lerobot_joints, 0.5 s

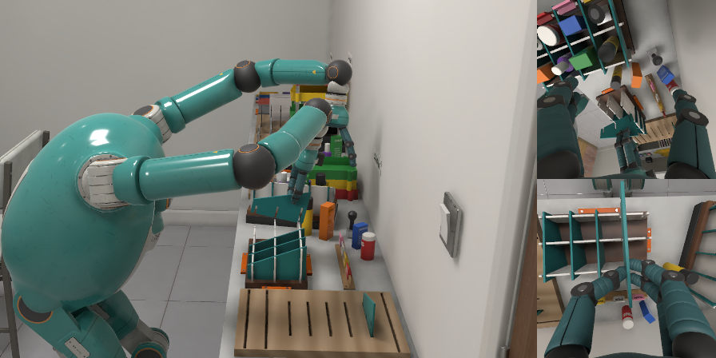R joints 123 44 -69 81 112 -100 -22, 500 -23 151, -20 9 -98, 0 100 10, 0, tips 0 -6 144, 12 9 146, -12 9 146. L joints 138 57 -95 64 -56 95 6, 599 166 202, -8 -16 -98, 86 -51 1, 126, tips 0 75 145, 12 -74 147, -12 -74 146. Torso joints 370. Base. Camera 437 -1618 754, 0 94 -33, 100 1 2
{"right_j1.pos": 123.3, "right_j2.pos": 44.3, "right_j3.pos": -69.4, "right_j4.pos": 81.4, "right_j5.pos": 112.3, "right_j6.pos": -99.8, "right_j7.pos": -22.2, "right_grip.pos": 0, "right_thumb_x.pos": 0.0, "right_thumb_y.pos": -6.2, "right_thumb_z.pos": 144.2, "right_index_x.pos": 11.5, "right_index_y.pos": 9.0, "right_index_z.pos": 145.7, "right_middle_x.pos": -11.5, "right_middle_y.pos": 8.6, "right_middle_z.pos": 146.1, "left_j1.pos": 137.6, "left_j2.pos": 56.9, "left_j3.pos": -95.1, "left_j4.pos": 64.0, "left_j5.pos": -56.0, "left_j6.pos": 94.7, "left_j7.pos": 5.7, "left_grip.pos": 100, "left_thumb_x.pos": 0.0, "left_thumb_y.pos": 75.4, "left_thumb_z.pos": 145.5, "left_index_x.pos": 11.5, "left_index_y.pos": -73.5, "left_index_z.pos": 146.5, "left_middle_x.pos": -11.5, "left_middle_y.pos": -74.2, "left_middle_z.pos": 146.5, "t1.pos": 370.4, "forward.pos": 0.0, "left.pos": 0.0, "turn_left.pos": 0.0}

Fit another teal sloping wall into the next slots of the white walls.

{"right_j1.pos": 122.4, "right_j2.pos": 44.3, "right_j3.pos": -69.6, "right_j4.pos": 82.2, "right_j5.pos": 111.6, "right_j6.pos": -98.9, "right_j7.pos": -22.0, "right_grip.pos": 0, "right_thumb_x.pos": 0.0, "right_thumb_y.pos": 13.6, "right_thumb_z.pos": 132.2, "right_index_x.pos": 11.5, "right_index_y.pos": -7.6, "right_index_z.pos": 137.4, "right_middle_x.pos": -11.5, "right_middle_y.pos": -9.8, "right_middle_z.pos": 137.4, "left_j1.pos": 137.6, "left_j2.pos": 56.9, "left_j3.pos": -95.1, "left_j4.pos": 63.9, "left_j5.pos": -56.0, "left_j6.pos": 94.7, "left_j7.pos": 5.7, "left_grip.pos": 100, "left_thumb_x.pos": 0.0, "left_thumb_y.pos": 75.4, "left_thumb_z.pos": 145.1, "left_index_x.pos": 11.5, "left_index_y.pos": -73.9, "left_index_z.pos": 146.4, "left_middle_x.pos": -11.5, "left_middle_y.pos": -74.1, "left_middle_z.pos": 146.5, "t1.pos": 370.4, "forward.pos": -0.1, "left.pos": 0.0, "turn_left.pos": 0.0}
